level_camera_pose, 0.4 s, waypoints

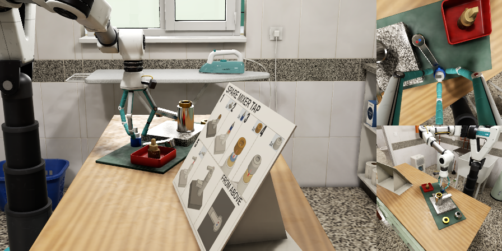R -171 434 1475, 0 100 0, -94 0 -35, 40, tips 0 -26 199, 23 13 200, -23 13 199. Camera 484, 0 27 96, 100 0 0
R457608619500600500406500465040t500500500i500500500m500500500

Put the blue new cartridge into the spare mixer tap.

R457609619500600500406500465030t500504500i496497500m504498500
